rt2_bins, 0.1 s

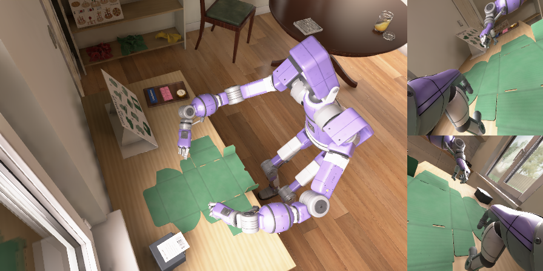R 640 -179 54, 12 22 -97, 49 83 25, 28, tips 16 17 107, 16 77 107, 6 44 74, -10 40 66. L 640 172 53, 12 -22 -97, -49 84 -25, 27, tips 16 -18 107, 16 -76 108, 6 -43 75, -10 -40 66. Base. Camera 962 622 1377, -27 -53 -80, -90 42 3

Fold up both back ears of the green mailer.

0 131 128 119 127 128 128 181 128 128 128 128 128 128 128 128 128 128 128 128 131 128 119 128 129 127 182 128 128 128 128 128 128 128 128 128 128 128 128 128 128 128
